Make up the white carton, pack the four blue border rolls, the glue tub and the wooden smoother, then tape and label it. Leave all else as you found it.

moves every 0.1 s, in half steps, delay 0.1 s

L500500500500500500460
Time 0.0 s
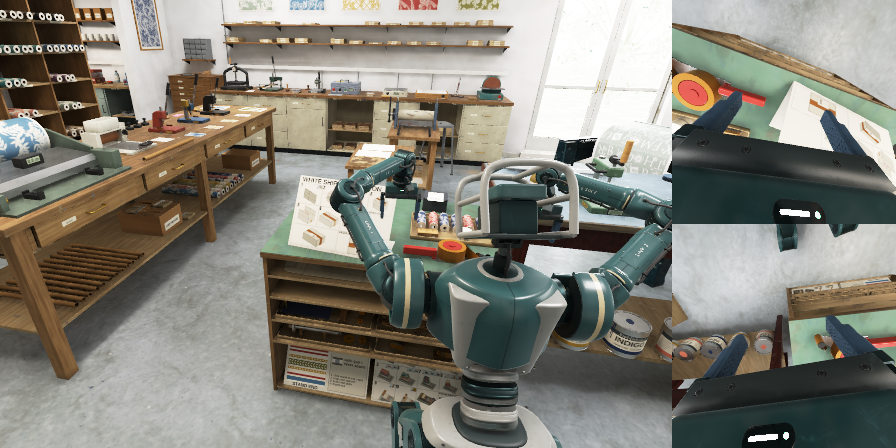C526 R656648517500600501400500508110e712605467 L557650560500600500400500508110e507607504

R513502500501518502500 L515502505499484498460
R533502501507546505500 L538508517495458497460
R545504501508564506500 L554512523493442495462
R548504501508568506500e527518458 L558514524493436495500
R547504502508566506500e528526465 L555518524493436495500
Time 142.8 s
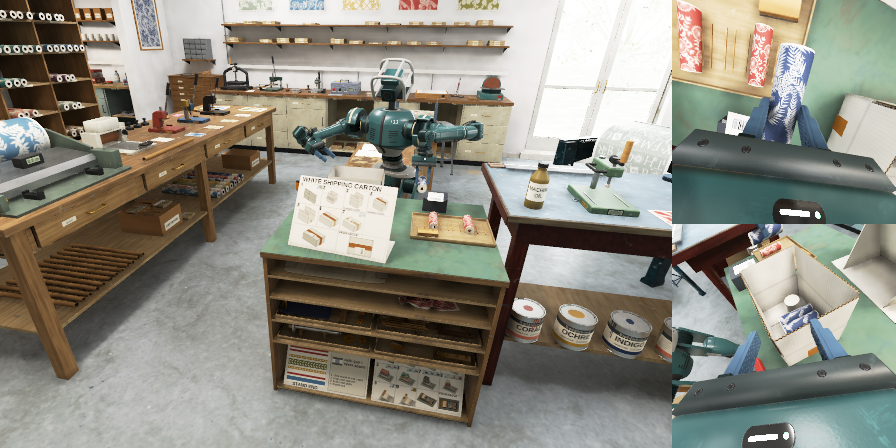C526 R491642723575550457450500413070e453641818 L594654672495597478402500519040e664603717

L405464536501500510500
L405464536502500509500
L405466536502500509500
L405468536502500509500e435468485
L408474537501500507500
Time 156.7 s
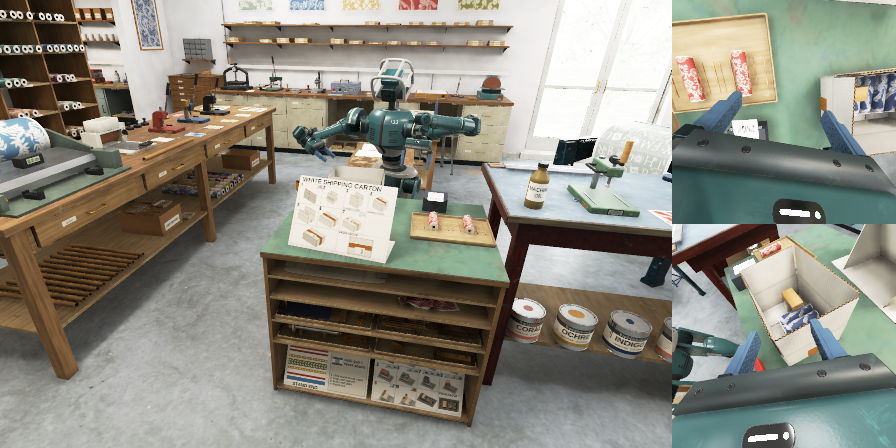C526 R491642723575550457450500413070e453642818 L588637672487596476413500550110e663598717

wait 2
L500500500 B500499501
B501496503
B502491507
B502486512
B503481516
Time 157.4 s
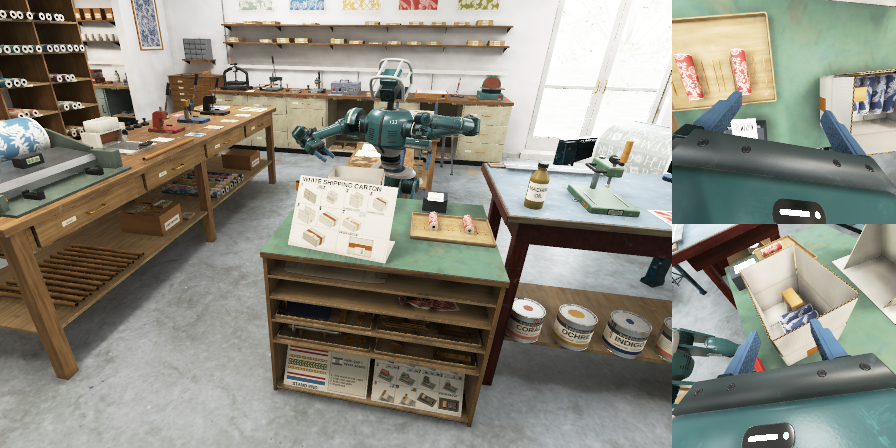C526 R490643723576550458452500412070e449642816 L588638673487596476412500548110e661598720

L500500500 B504477519
B505473522
B506470525
B506468527
B506467528
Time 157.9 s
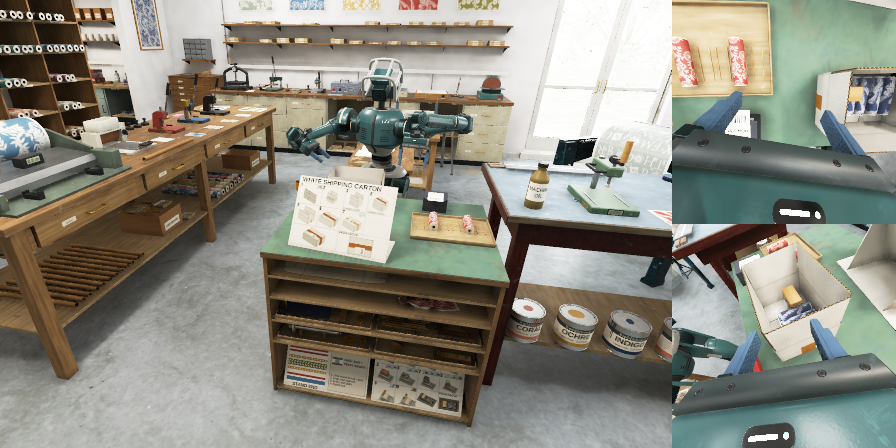C526 R484642720580550465460500408070e435642810 L586638680489596475408500540110e655598732

B507465529
B507464530
B507464530
B507465529
B506466528
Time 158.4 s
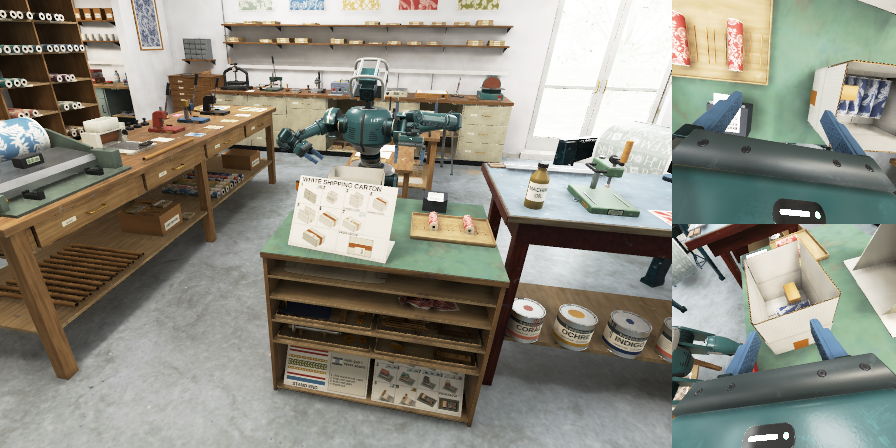C526 R477642716583550475471500404070e418642799 L583637687492596474404500529110e646598748

B506467528
B506470525
B505473522
B504477519
B503482516
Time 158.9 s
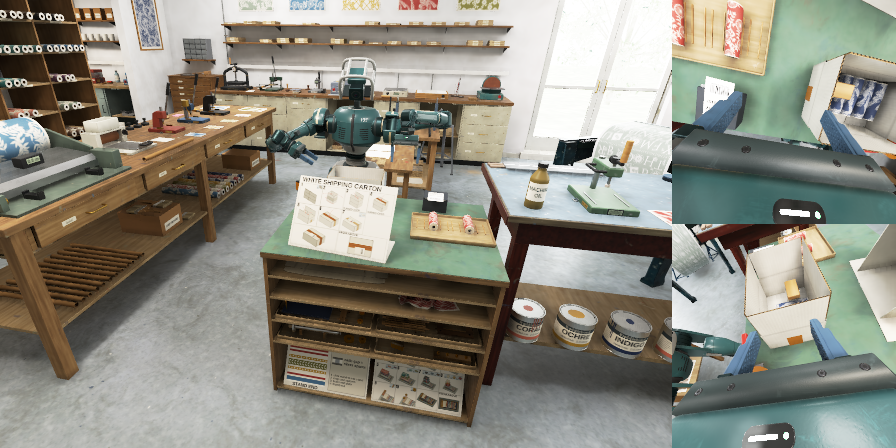C526 R471643712585550482480500402070e406642790 L580637693495596473402500520110e637598759

B503486512
B502490509
B501494505
hold
hold
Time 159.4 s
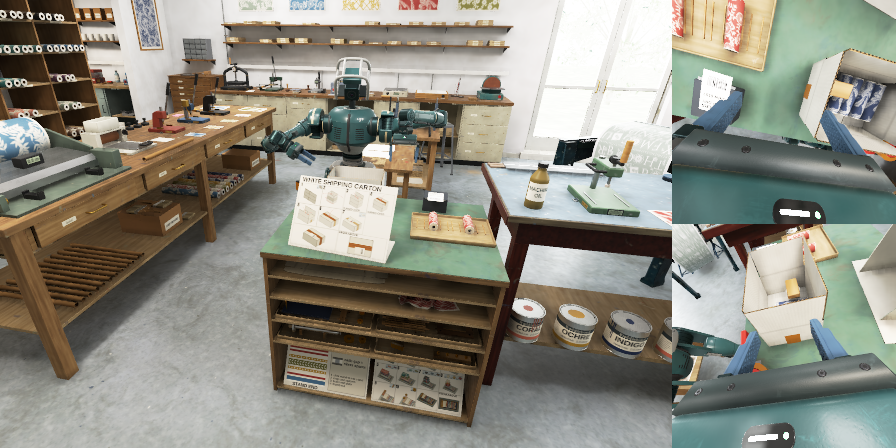C526 R470642710585550485483500402070e402642786 L579637695496596473401500517110e634598762

hold
hold
hold
R512520498 L463510500
R525540495 L426520500
R528548492 L412524499500502500500
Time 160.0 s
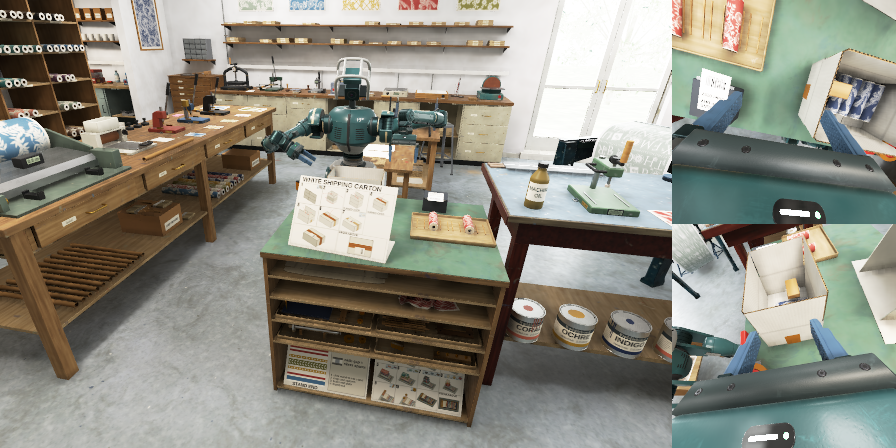C526 R472645710585550485483500402070e403644786 L573639695495596473401500517110e630597758

R528544492500502500500 L415524499
R529544494 L418522499
R525542495 L423520500e450486466
R515528495 L450512500
L482504500
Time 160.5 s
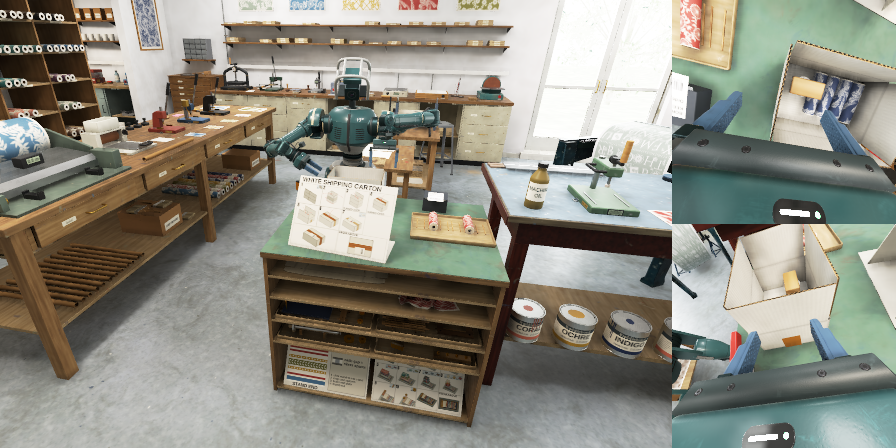C526 R479657708585550484482500402070e406649785 L551645695495596473402500518110e618594749

hold
hold
hold
R529508497 L485540505
R557516493 L471576509
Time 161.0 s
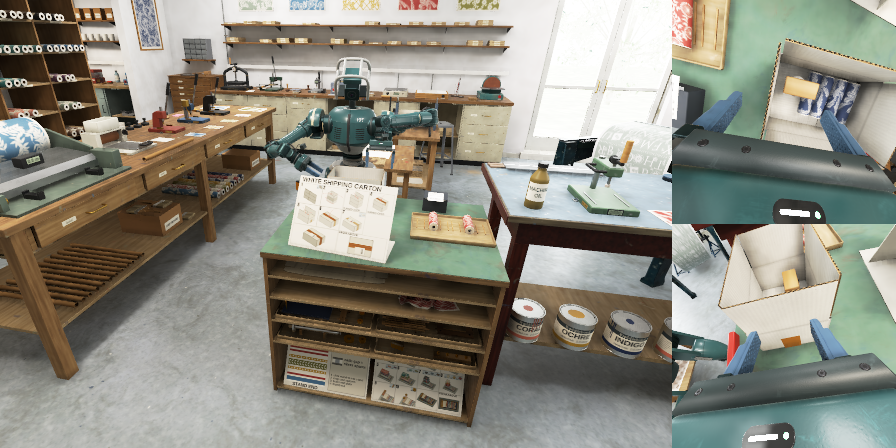C526 R480658708585550484482500402070e407649784 L550646694495596473402500518110e617595748

R566516488 L461562510503500500500
R563510488 L451532510507500499500
R558510490 L447514511512500498500
R558516490 L448512510516500497500
R556528489 L451516510519500497500
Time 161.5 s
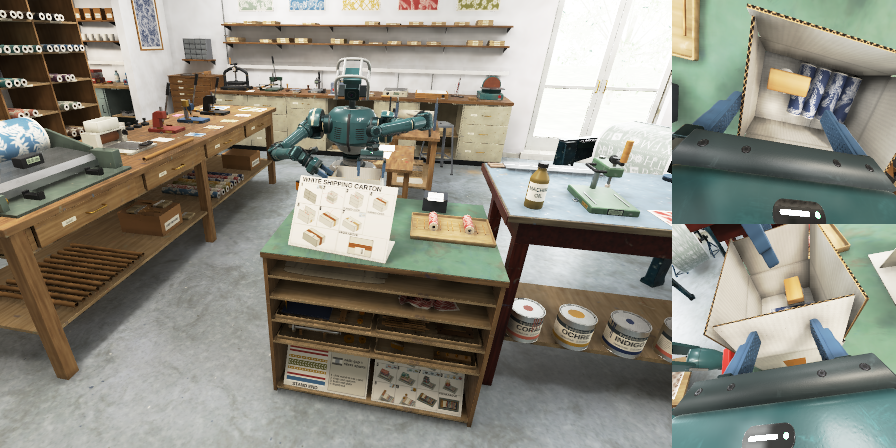C526 R497661705585550484482500402070e415652778 L538658697497598479402500518110e606598741

R553538491 L451522510519502497500
R543548495 L455532509517502499500
R533552496 L460540508517500499500e453516482
R521548497 L468548506514500498500
R511542501501498502500 L474556504511500501500
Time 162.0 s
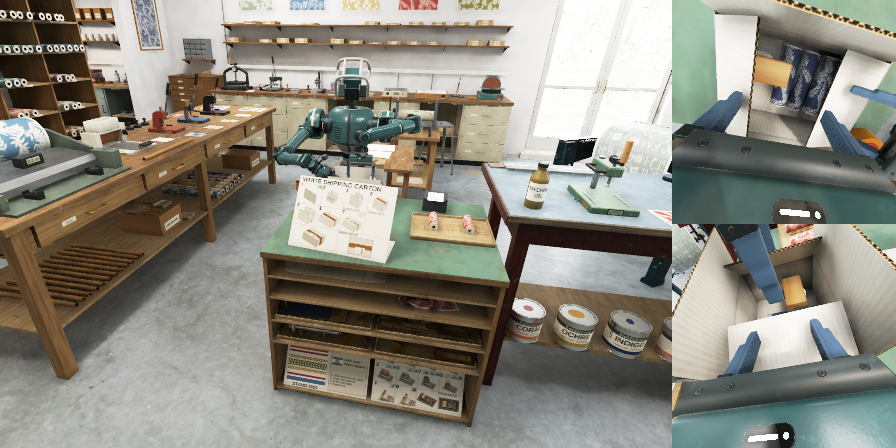C526 R508672703585549484482499402070e421657775 L526666700500600496402501518110e592602735

R501530502 L484558503
R491516502501500502474 L493556501
R458490512 L500534500
R423468524
R408458528
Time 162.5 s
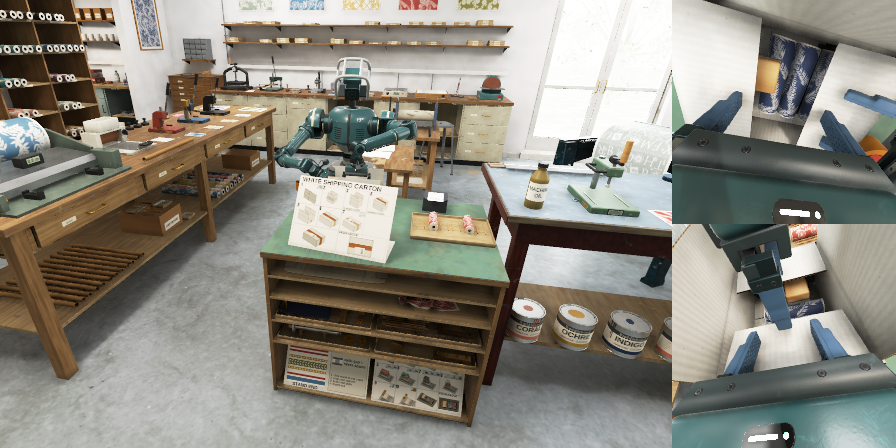C526 R503674705585550484482499402070e416656779 L523678700500600500402500518110e589607734

R418456533
R452460552 L500504500
R484464571
R516468581
R537474577 L500504500502500499500
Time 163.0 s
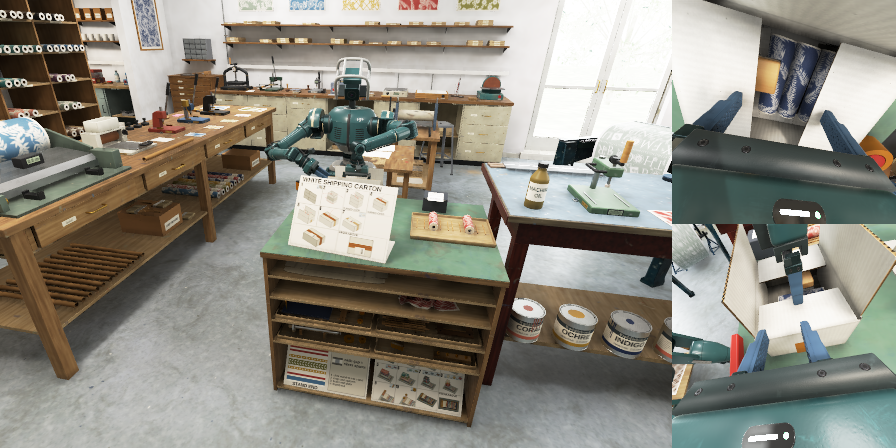C526 R490663719585550484482500402044e403652792 L523678700500600499402500518110e589607734

R550484547
R557494514
R564498495
R563500491
R538498492
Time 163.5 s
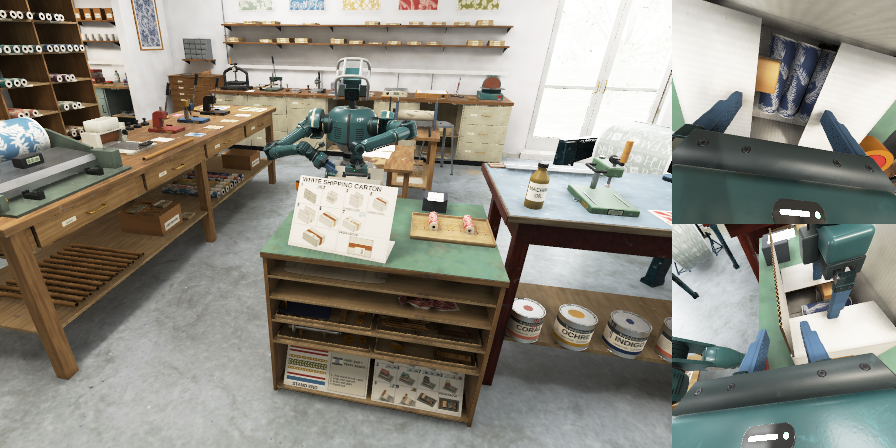C526 R505660727585550484482500402044e407653786 L523678700500600500402500518110e589607733

R512500495
hold
R500500500500500500460
R500500500500500500460
R499500498500500500460
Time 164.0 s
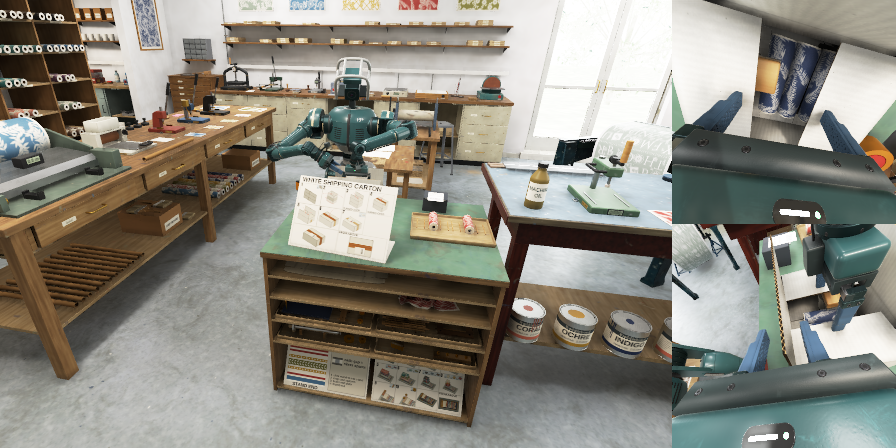C526 R508660727585550484482500402037e408653785 L523678700500600500402500518110e589607733

R499500498500500500467
hold
hold
hold
hold
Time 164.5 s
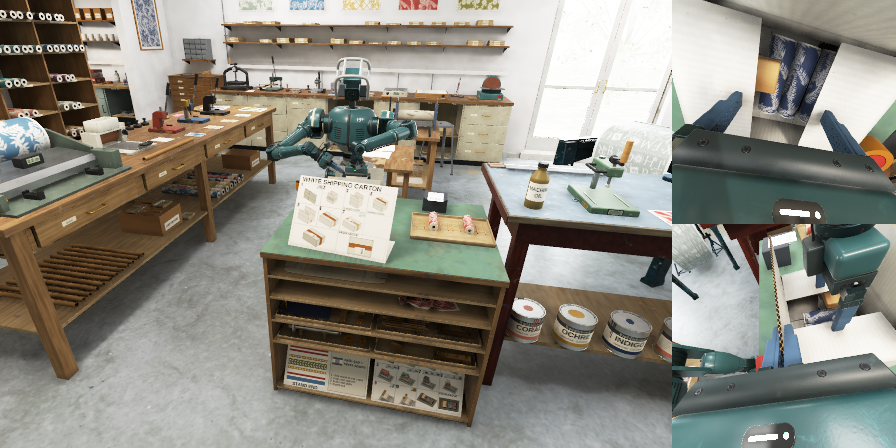C526 R508660727585550484482500402003e408653785 L523678700500600500402500518110e589607733

hold
hold
R498502491516500497500
R497504484532500494500
R496506483536500493500
R496506483536500493500
